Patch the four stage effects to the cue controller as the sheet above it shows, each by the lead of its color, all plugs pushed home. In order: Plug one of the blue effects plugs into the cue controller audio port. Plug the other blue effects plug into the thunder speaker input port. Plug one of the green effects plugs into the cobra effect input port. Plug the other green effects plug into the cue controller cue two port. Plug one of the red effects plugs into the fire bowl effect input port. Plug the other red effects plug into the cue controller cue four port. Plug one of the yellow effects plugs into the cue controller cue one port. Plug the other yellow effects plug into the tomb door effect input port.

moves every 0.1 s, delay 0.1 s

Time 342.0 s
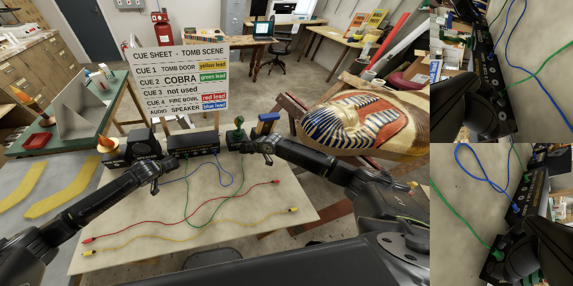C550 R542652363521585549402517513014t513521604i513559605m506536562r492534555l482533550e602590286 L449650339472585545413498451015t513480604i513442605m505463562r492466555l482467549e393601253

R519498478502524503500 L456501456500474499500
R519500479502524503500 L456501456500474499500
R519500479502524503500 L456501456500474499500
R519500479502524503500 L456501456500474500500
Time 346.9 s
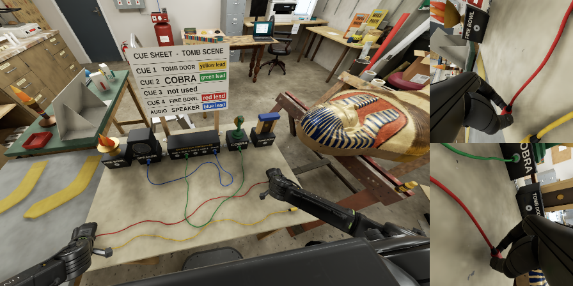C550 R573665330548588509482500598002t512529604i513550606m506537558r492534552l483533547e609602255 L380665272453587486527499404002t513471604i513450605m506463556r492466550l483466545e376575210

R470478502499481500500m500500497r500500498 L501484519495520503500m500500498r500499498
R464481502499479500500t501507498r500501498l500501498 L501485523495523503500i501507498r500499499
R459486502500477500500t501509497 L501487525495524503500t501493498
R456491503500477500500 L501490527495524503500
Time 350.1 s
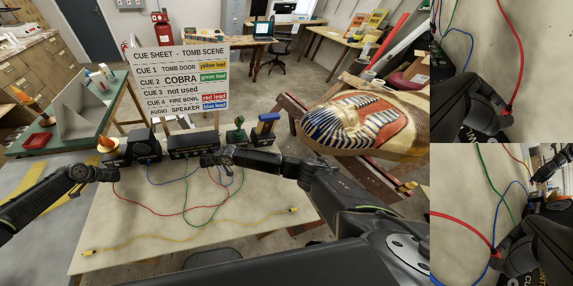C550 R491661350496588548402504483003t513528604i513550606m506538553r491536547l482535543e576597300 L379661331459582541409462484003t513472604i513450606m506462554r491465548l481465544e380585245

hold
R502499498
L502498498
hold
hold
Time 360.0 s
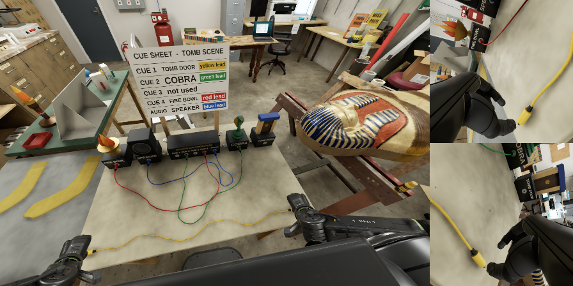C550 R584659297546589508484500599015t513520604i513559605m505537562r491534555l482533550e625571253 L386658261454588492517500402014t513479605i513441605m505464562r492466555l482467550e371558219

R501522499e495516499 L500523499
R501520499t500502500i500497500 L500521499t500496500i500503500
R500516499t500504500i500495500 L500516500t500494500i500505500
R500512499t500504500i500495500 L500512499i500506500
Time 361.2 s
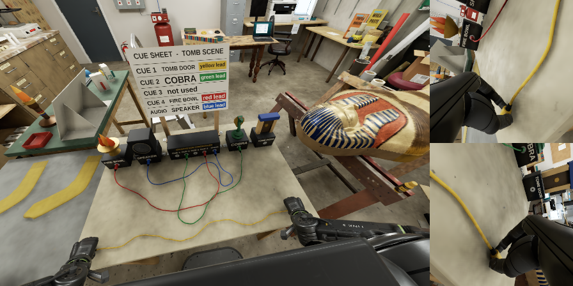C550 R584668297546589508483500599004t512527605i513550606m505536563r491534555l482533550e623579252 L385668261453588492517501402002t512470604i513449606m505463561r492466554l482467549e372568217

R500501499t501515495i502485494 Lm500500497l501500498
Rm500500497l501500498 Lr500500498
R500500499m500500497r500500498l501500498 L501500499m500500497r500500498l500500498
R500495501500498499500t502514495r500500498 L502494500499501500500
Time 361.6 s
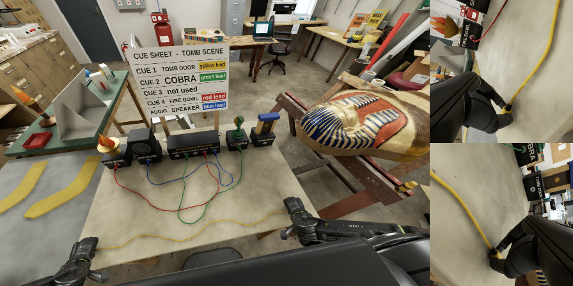C550 R584668297546589508483500599002t512528604i513549605m505536559r491534553l482533548e623579252 L385668261453588492518501402002t513470604i513449606m505463558r492466552l483467547e372568217

R500489503499496499500m500500497r500500498l500500498 L504487503499503500500m500500498r500500498l500500498
R500484507499492498500t502512496i502488495r500500498l500500498 L509479508500508500500t502488496i502514495m500500498r500500498
R499482512498488497500t501507498i501492497m500500497r500500498 L515475515500512500500t501493498i501509497m500500498r500500498l500499498
R499482518498484496500t501506499i501494498r500501498l500501498 L523475523500517500500t501494499i500508498m500499498r500499498
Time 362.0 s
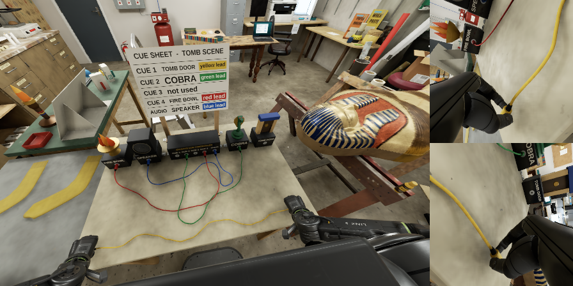C550 R584665298546588510478501598002t513528604i513549605m505537556r492534550l482533545e624576253 L387664263453588494513500401002t513471604i514449605m505463555r492466550l482467545e372565218

R498482524497480495500m500501498 L531478530499521500500t501494498r500499499
R498484529496478495500m500501500 L536484536499523501500r500499500l500499500
R497487532496476495500t501508498i501493498r500501499 L540490540499524501500t501491497i501509497r500499500
R497491534496476495500t501509497i502492497 L542495542500525500500t501490497i502510497l500499500
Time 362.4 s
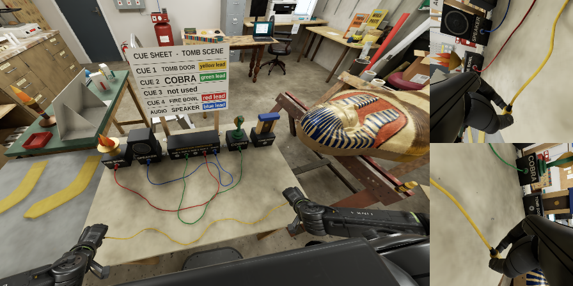C550 R584660306548586516459506591004t513527605i513549605m505537554r492535549l482534544e625571255 L396658272452588503492499400003t513472605i513450606m505462553r492465549l482466544e371563219

R497495535496475495500t501511497i502490497m500500499 L542497543500525500500t501488496i502512496r500499499l500499499
R498497536496475494500t501512496i502488496r500501499l500501499 L542498542500526500500t501487495i502513495
R497498536497475494500t501513495i501487495 L542499543500526500500t502485495i502514494m500500499
R497498536497476495500t501514495i502485495m500500499 L543499543500526500500i503515494r499499499
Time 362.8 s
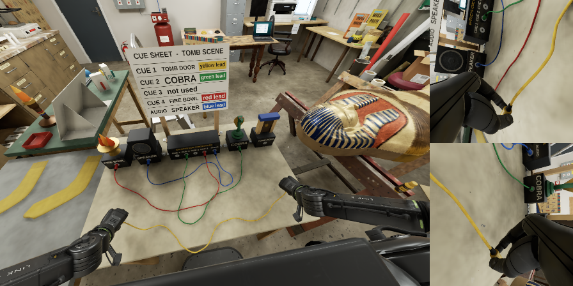C550 R583658317548584525437514576003t513528604i514549605m505538554r492536548l482535543e625568258 L409657286454587515466498406003t513471604i513450606m505462553r492464548l482465543e373571220

R497498536497476495500 L543499543500525500500
R497499536496476495500 L543499543500525500500t502485495
R497499536496475495500i502486494 L542499543500525500500
R497499537497475494500 L542499543499526499500e511523535
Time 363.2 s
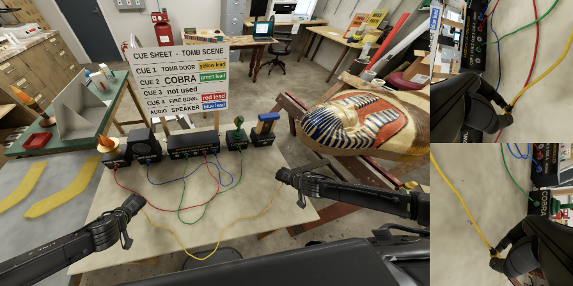C550 R582658327546583532422520560003t513528604i514549606m505538553r492536547l482535543e624570260 L421657298458587524445497417002t513471604i514450605m505462553r491464547l482465543e376581224

R497498537497475495500 L542499543499526499500e512519540
R497498537497475494500 L542499543499526500500e513516544
R497498537497475495500 L542499543500525500500e514513547
R497499536497475494500 L542498543500525500500e516509550
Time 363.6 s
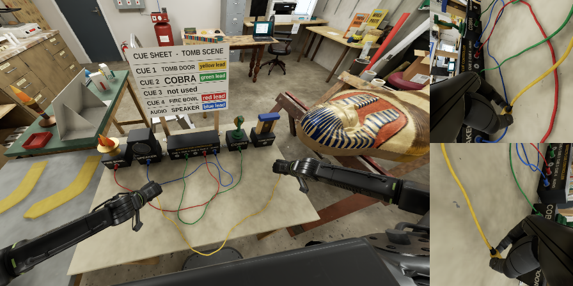C550 R581658339541582540411527536003t512528604i513549605m505538553r492536547l482535543e621573266 L434657311466588534424496435002t513471604i515450605m505462553r491464547l482465543e380589235

R496500536497475495500 L541498543500525500500
R496501536497476494500 L538499545499525500500
R496502535496476495500 L533501546499525500500
R495503532497477495500 L525502546499523500500
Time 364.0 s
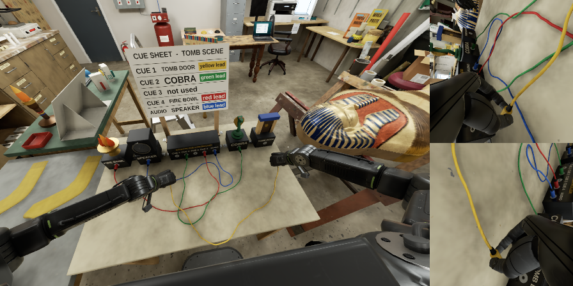C550 R580659352534581548407535508003t513528604i513549605m505538553r492536547l482535543e617576274 L449657327477588542408495460002t513471604i515450605m505462553r491464547l482465543e385591251

R495504529497480496500 L515503544500520500500
R495504525498484497500 L506503539500514500500
R495504521499489497500 L500503532500509500500t503485495
R496502514t502512496i502488496 L498501521
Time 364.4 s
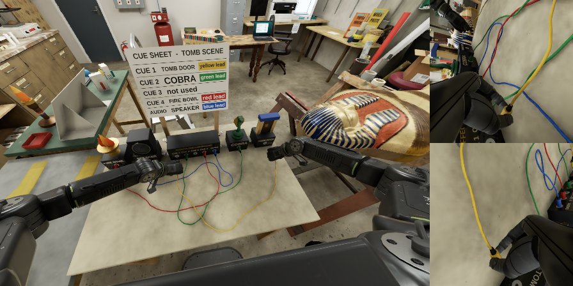C550 R579661361527582551408538487003t513528604i513549605m505538553r492536547l482535543e611580281 L454659340486588545402494480002t513471604i515450605m505462553r491464547l482465543e391587267

R497501507500497499500t501508498i501493498 L498500511t503487496i501512496
Rt501506498i501494498 Lt503492498i500508498
R499499499m500500501r500500501l500499501 Lt502493498i500506498m500500501
Lr500501501l500501501
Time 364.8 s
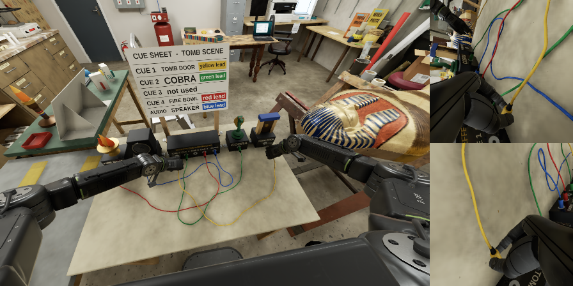C550 R578661364526582552409539484003t513528604i513550606m505538553r492536547l482535543e608582284 L454659344487588545402494483003t514471605i514449606m505462553r491464547l482465543e393585272

Lt500493498i500507497m500500502
hold
hold
hold
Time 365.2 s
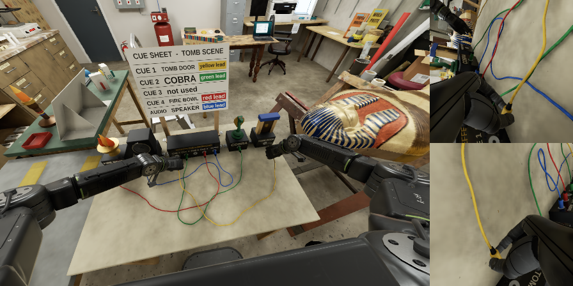C550 R578661364526582552409539484004t513528604i513550605m505538554r492536548l482534544e608582284 L454659344487588545402494483003t515471604i513449605m505462554r491465548l481466544e394585272

L499499498
hold
hold
L500499498
Lt499494498i501508498
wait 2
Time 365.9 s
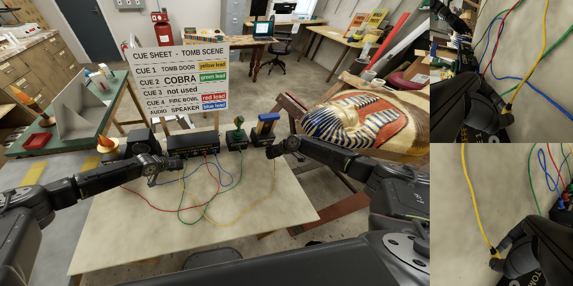C550 R578661364526581552409539484004t513528604i513550605m505538554r492536548l482534544e608582284 L454659344487588545402494483003t514471604i513449605m505462554r491465548l481466544e393585272

hold
R498499506 L498501504501501500500
R497499513500499500500 L496503510501502500500
R495499520 L494504517502503500500
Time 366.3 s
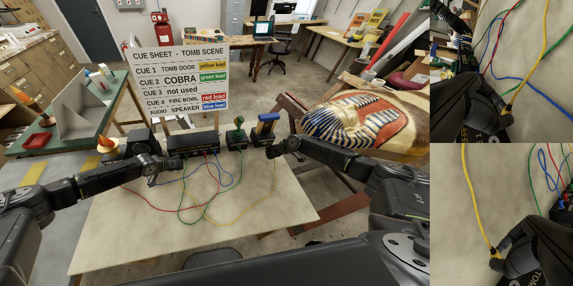C550 R578661364526581552409539484004t513528604i513550605m505538554r492536548l482534544e608582285 L454659344487588545402494483003t513472604i513450605m505462554r491465548l481466544e393585272

R494499524501498500500 L493504520502503500500
R494499524 L494503520502503500500
R495499521 L494502517
R496498517501499500500t500507498m500500501 L496500514
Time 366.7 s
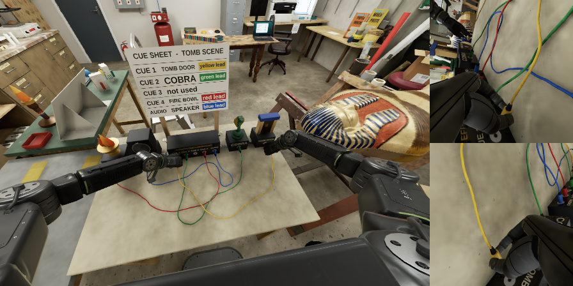C550 R577661371525581552410539482004t513528604i513550605m505538554r492536548l482534544e603584289 L452661350488588547401494486003t513472604i513450605m505462554r491465548l481466544e396584275

R497498513 L497499511501501500500
R498498510 L498499509
R497499509 L499499507
R498499508 L498499507
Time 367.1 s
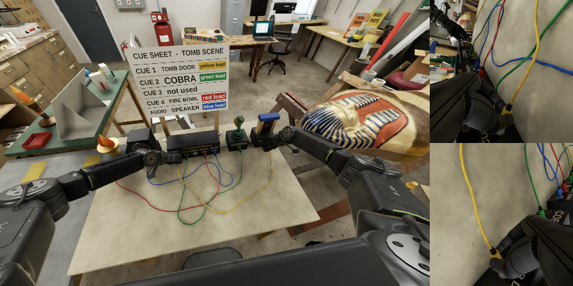C550 R576661376524581553410539482004t513528604i513550605m506537555r492536548l482534544e598586293 L451661354489587548401495487003t513472604i513450605m505462554r491465548l481466544e399586276

R498499507 L499499506
Lt498493498
Rt499507498i501493498 Lt498492498i501508498
Rt499509497i501491497m500500499 L499499502t498491497i502510497l501500500
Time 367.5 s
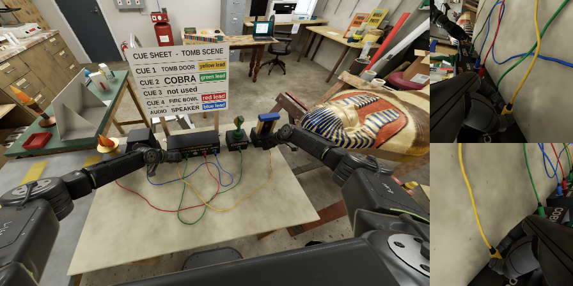C550 R576661379524581553410539482003t513528604i513550605m506538555r492536548l482534544e595586295 L450661357489587548401495487003t514472604i513450605m505462554r491465548l481466544e400586278

Rt499510497i501490497r500500499 Lt498490497i502512496m500500499r500499499
Rt500512496i502488496l500501499 Lt498488496i502513495
Rt500513496i503487495m500500499 Lt498487496i502514495l500499499
Rt500518493i503482492 Lt499482493i503519492
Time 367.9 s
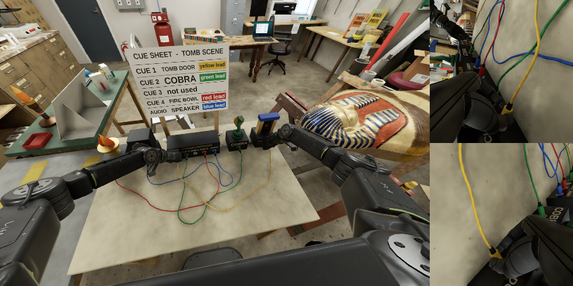C550 R576661379524581553410539482003t513528604i513549605m506538554r492536548l481534544e595586296 L450661357489587548401495488003t514471604i513450605m505462554r491464548l482466544e400586278

R498499502t502528487i505472485l501500500 L499499502t501471486i506529485
R498499503500499500500t503534481i505467479 L498500503t502465481i506534479
R498499504t504534481 L498500504500501500500t502465480i505534478
R498499506500498500500t504534481 L497500507500502500500t503465480
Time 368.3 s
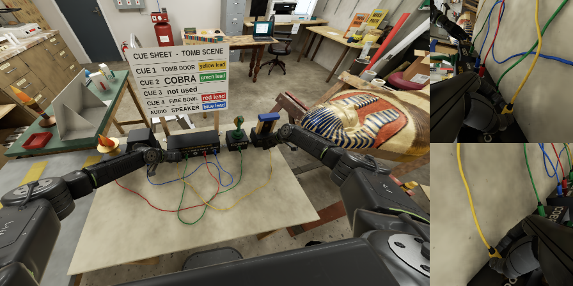C550 R575661380524581553410539481002t513529604i514548605m506538553r492536547l482535543e595586296 L450661357489587548401495487002t514471604i514451605m505462553r491464547l481465543e400587278

R498500509500498500500 L497499509m500500499
R498500510 L496500510501502500500
R498500511501498499500 L496500511
R498500512 L496500512
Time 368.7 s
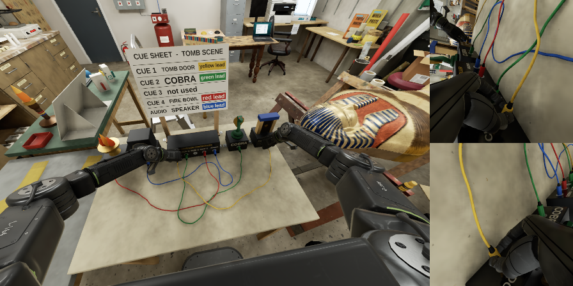C550 R575661381523582553410539479001t515529604i514548605m506538553r492536547l482535543e592587299 L450661359490587548401495490001t515470604i514450605m505462553r491464547l481465543e401588280

Lt500467481
Ri507466478 L497501509
hold
hold
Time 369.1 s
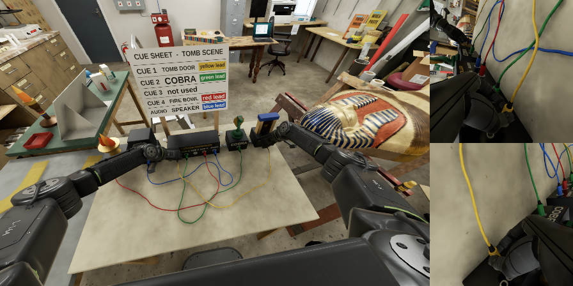C550 R575661383523581554411540478001t515530603i514549605m506538553r492536547l482535543e590587301 L450661361491587548401495491001t515469604i514450605m505462553r491464547l481465543e403588281

hold
R500500503 L498500503
R500499498t501526488i505473486 L499500498501500499500t499474487i504528485
R500499498t500509497i501490497 L500500497t499491497i501510497e493494498
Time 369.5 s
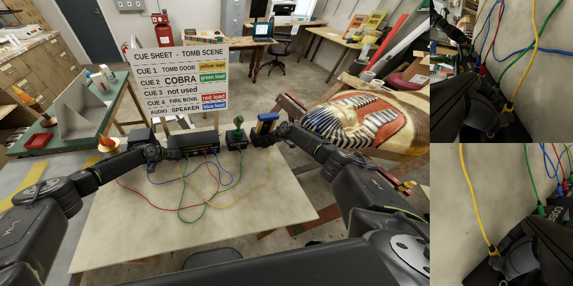C550 R575661383523581554411540478001t515530603i514549605m506538553r492536547l482535543e590587301 L450661361491587548401495491001t515469604i514450605m505462553r491464547l481465543e403588281

R500499498500500500500t500499500i500501500 Lt500501500i500499500e496496499
Rt500499500i500501500 L500499498500500500500t501501500i500499500
Rt500499500i500501500 Lt501501500i500498500
Rt500498500i500502500 Lt501502500i500499500
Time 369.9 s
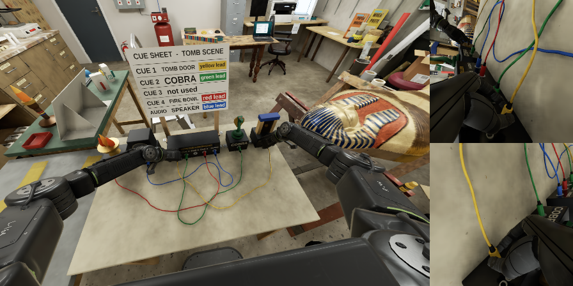C550 R575661381523581554411540478004t516527604i514551606m506537553r492536547l482535543e593586297 L450661359492587549401496491004t515472604i514448606m505462553r491464547l481465543e401587278

Rt500495500i500505500m500500501r500499501l500499501 Lt500506500i500495500m500500502r500501501l500501501
Rt498493500i499508499m500499504r500499504l500499503 Lt498509500i499494500m500501505r500500503l500500502
Ri499506499r500499503 Lt498506500m500502506r500502505l500501503
Ri499503500m500499506r500498503l500499505 Lt498503500i499498499m500501506r500501503l501502505
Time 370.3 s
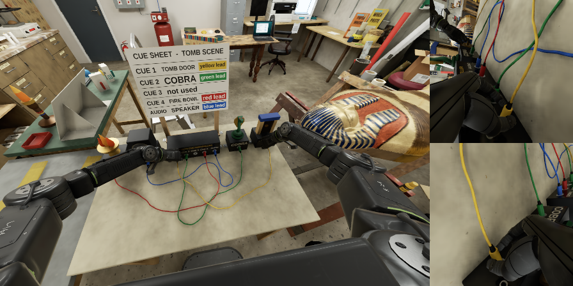C550 R575661381523581554411540478011t515523604i513555605m506537554r492535549l482534544e593586296 L450661358491587549401495491011t515477604i514444606m505463554r491465548l481465544e401587278

Rt499499500m500500505r500498503 Lm500500505r500502503
R500499498m500500505 Lt499500500m500499503r500501503l500500502
R500497497t499497501i500503500m500500502 L500498497t499503500i499497500m500500502l500500501
R501490493t499494501i500506500m500500502r500500502l500500501e510492497 L500491493t499507500i499493500m500500501l500500501
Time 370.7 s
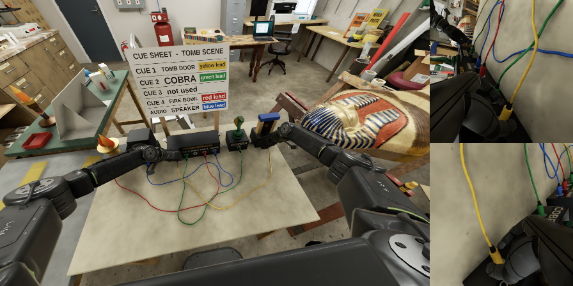C550 R575661381523581554411540478015t513520604i513559605m506536561r492533553l482533549e593586297 L450661358491587549401495491015t513480604i513442605m505464561r491466553l482467548e401587278

R501482488500501500500i500506500 L501482488500499500500i500494500r500500501l501501502
R500472479500505500500 L500472480500496500500r500500501
R497466470500509500500r500501501 L498466471500491500500
R490464459500513500500 L493465459500487500500
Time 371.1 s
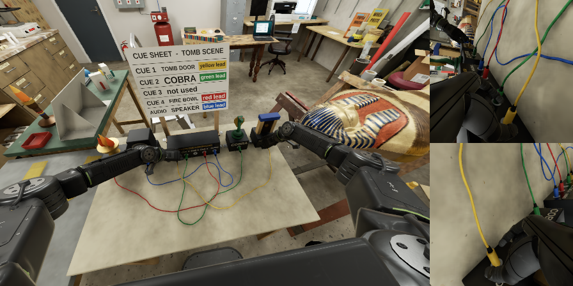C550 R575657378524581554411540480023t513515605i512565605m506536563r492533555l482533550e599583294 L450657355490587548401495489024t512486604i513435605m505464562r491467555l482467550e397583276

R483465451500517501500 L488466450500483499500
R478469445500518501500 L483470444500481499500
R475473444500519501500 L479473443500481499500
R476477447500518501500 L479477448500482499500
